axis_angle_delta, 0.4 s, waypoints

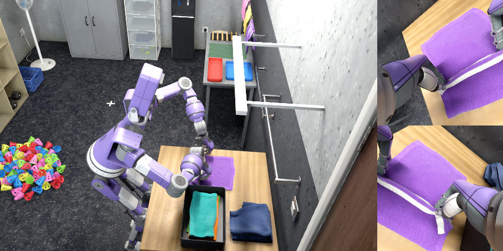R 452 -7 817, -34 4 -94, 94 0 -34, 0, tips 13 38 124, 22 50 126, 3 51 125, -13 47 122. L 455 176 817, -34 -3 -94, -94 2 34, 0, tips 15 -37 126, 22 -53 126, 9 -51 126, -13 -47 122. Base. Camera 473 -1353 2391, -6 75 -66, 100 10 2

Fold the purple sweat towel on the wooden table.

right position: -0.4 0.0 0.1; rotation: -0.27 -0.96 -0.03 3.1; thumb: 0.6 3.7 -1.9; index: -0.3 -2.2 -1.1; middle: 0.2 -1.0 -0.6; ring: 0.0 0.0 0.0
left position: -1.0 0.0 0.0; rotation: 0.23 -0.97 0.00 3.4; thumb: 0.4 -4.1 -2.1; index: -0.3 2.2 -1.1; middle: -0.3 1.3 -0.6; ring: 0.0 0.0 0.0
base: 0.0 0.0 0.0
